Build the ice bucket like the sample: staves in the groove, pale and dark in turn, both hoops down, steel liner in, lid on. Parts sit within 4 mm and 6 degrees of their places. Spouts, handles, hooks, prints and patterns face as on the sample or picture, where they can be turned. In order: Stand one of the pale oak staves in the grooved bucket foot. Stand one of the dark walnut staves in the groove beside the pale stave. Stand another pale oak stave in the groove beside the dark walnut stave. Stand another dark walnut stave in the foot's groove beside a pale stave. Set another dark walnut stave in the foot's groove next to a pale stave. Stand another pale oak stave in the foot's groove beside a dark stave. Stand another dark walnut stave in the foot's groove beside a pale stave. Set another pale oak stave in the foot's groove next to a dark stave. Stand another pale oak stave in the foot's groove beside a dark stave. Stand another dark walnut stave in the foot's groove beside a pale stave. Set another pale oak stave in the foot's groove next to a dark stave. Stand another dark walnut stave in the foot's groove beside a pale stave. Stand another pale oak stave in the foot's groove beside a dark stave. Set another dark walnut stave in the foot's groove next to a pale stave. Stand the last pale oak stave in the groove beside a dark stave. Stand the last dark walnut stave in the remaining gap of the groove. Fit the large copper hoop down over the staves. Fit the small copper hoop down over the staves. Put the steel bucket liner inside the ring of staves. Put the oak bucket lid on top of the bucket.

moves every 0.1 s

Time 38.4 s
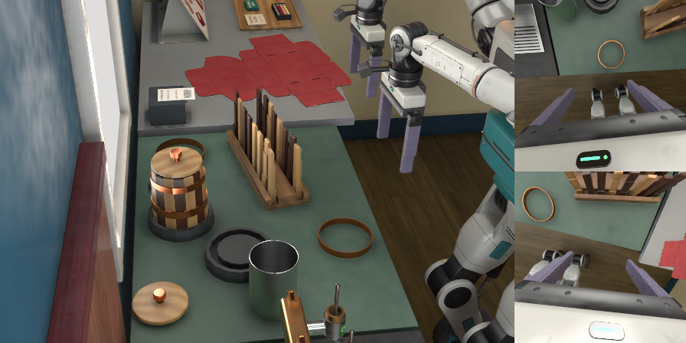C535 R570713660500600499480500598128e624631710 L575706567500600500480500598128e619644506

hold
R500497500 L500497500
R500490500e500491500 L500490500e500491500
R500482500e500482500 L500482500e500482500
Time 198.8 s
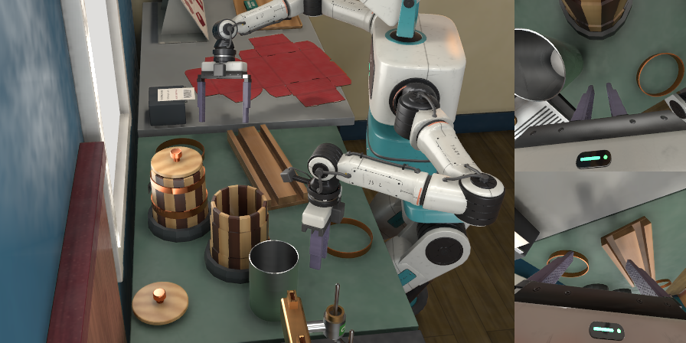C535 R475761692498588452594485468128e544690757 L534760539500600500539500592030e605696513

R484492502512506501500e490474480
R485491504511505502500e492475481
R486490505510505502500e494479483
R488490506509505503500e496481486
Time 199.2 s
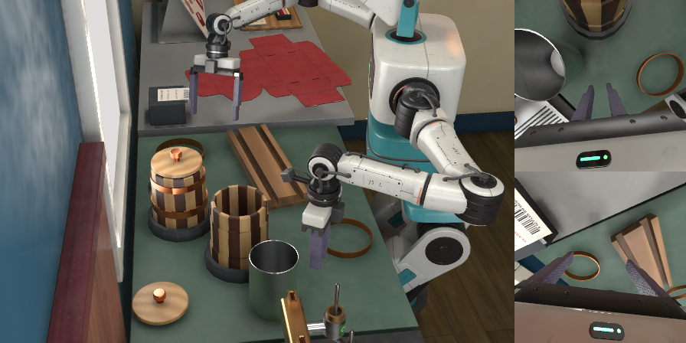C535 R468757693492595468591493458128e540680748 L534760539500600500539500592030e605696513

R490492505507503503500e498485489
R492493504505502502500e499490492
R495496503503502501500e500493495
R498498502
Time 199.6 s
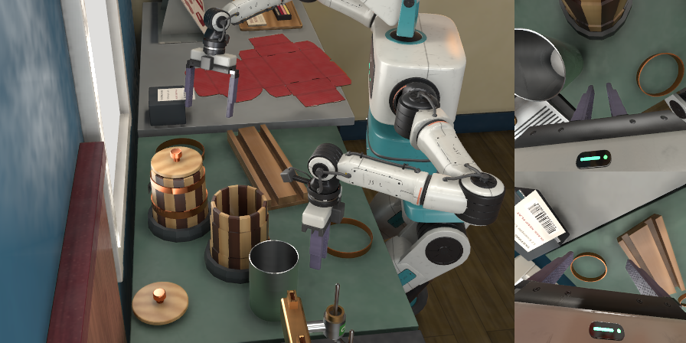C535 R465754695488597477589500454128e539675744 L534760539500600500539500592030e605696513

hold
hold
R499501499500500500467 L498500506500501500540
R498502499 L496500515501502500540
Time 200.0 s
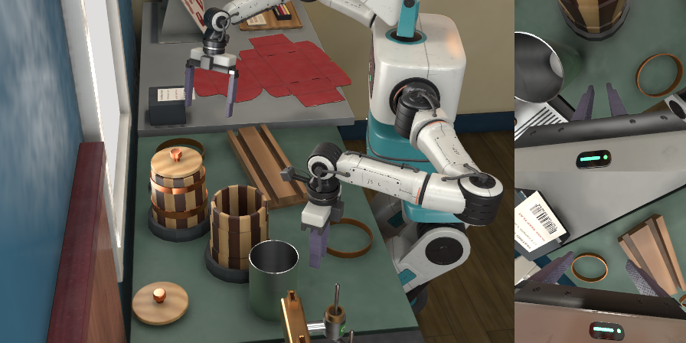C535 R464754695488597477589500454126e539675744 L534760541500600500540500592030e604696513

R498503499 L493500528501504501540
R499503499 L489501540502506501540
R498502499 L486501551503508501540
R497503499 L485501558503509501523
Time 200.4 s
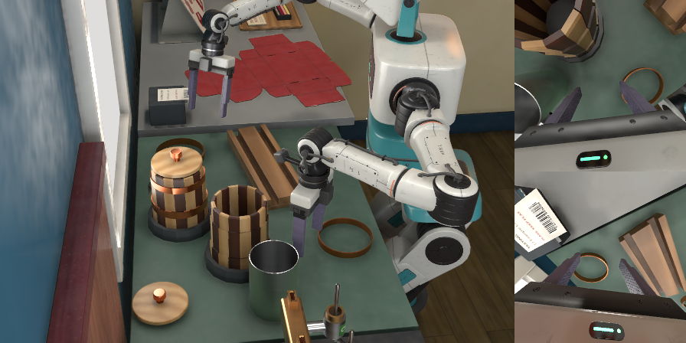C535 R464755695488597477589500454095e538675743 L529760560499600503549498587095e592695512

R497504499 L484501560503510502500
R496505498 L483501560503510502500
R495506497 L483501560503509502500
R494507497 L483501561503509502500
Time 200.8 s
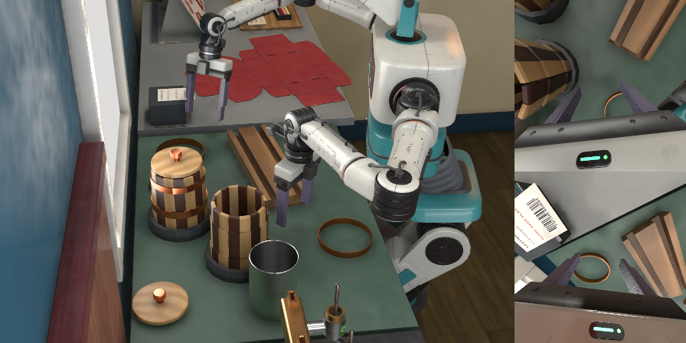C535 R462757694488597477589500454095e537677742 L522761587497600507561496579095e566696516

R495507497 L480501559504510502500e440497526
R494507498 L475502557504510502500e444496531
R494507498 L469503554503510503500e449499536
R495508497 L464503551503510503500e454502538
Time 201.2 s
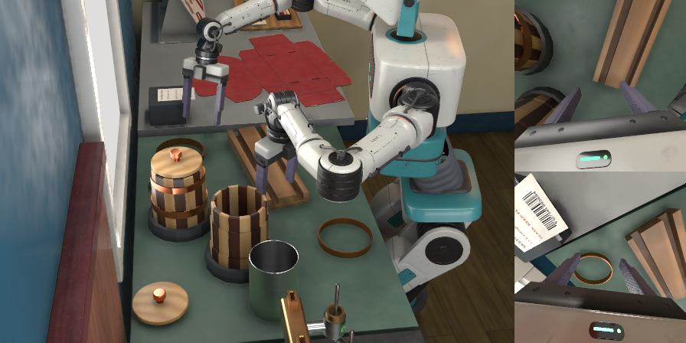C535 R459761693488597477589500454095e535680739 L511762612496599512573495568095e540695530

R494506497 L458503547503510503500e462502538
R494506497 L454504543504510503500e468502537
R494507497 L451505538503510503500
R494507497 L448505535503510504500
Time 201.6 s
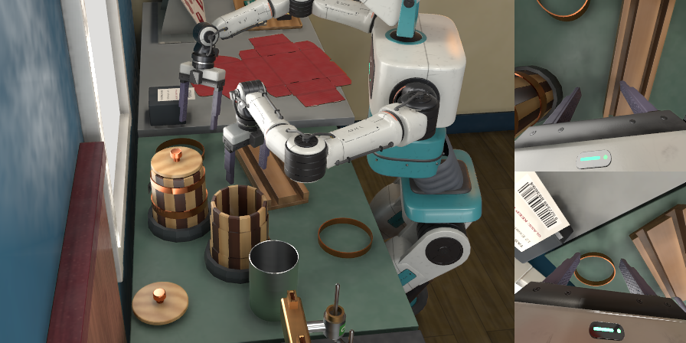C535 R456764692488597477589500454095e533683735 L491764631495599516583495556095e525696548

R495506498 L446504533503509504500
R496506498 L445505532503509504500
R496504498 L445505533502509505500
R497503499 L447505532502509505500e486502547
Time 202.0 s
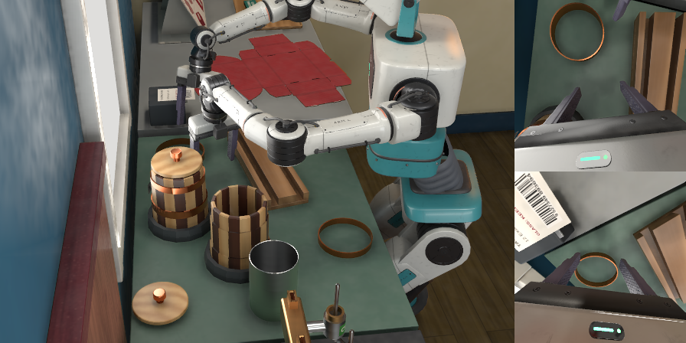C535 R455766691488597477589500454095e532685733 L468766647493598521590497544095e516699568

R498502499 L452504528502508504500
R498502499 L459503522502506504500
R498502499 L470503515501504503500
R499502499 L481502508501502503500
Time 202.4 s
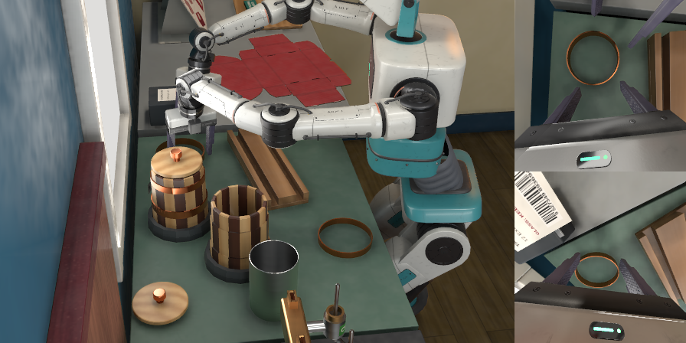C535 R454767690488597477589500454095e531687732 L453767657492597524593499535095e513701588

L490500502
R499500500
hold
hold
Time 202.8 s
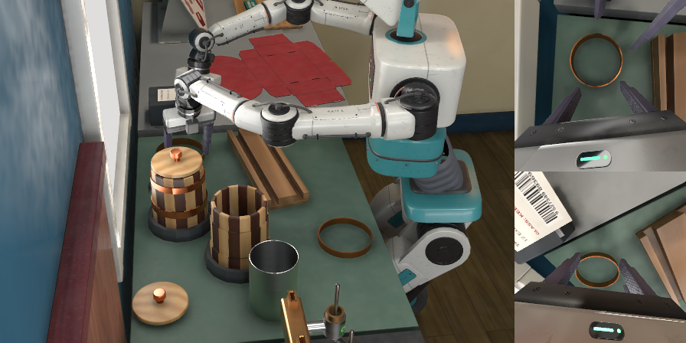C535 R454767690488597477589500454095e531687731 L452767657491597524593500536095e513701589

hold
hold
L499500500
hold
L499500500
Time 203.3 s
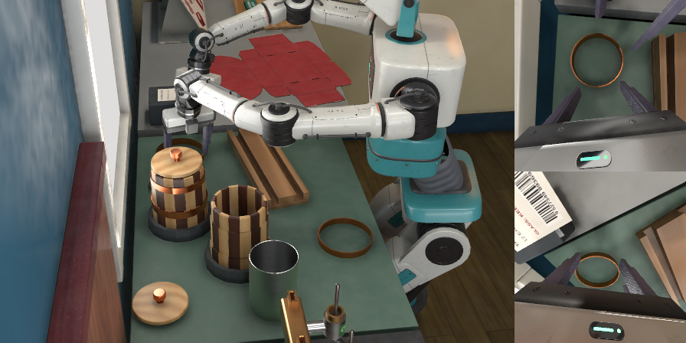C535 R454767690488597477589500454095e531687731 L452767657491597524593500536095e513701589

hold
hold
hold
R500506499 L500505499
R500512498 L500511498
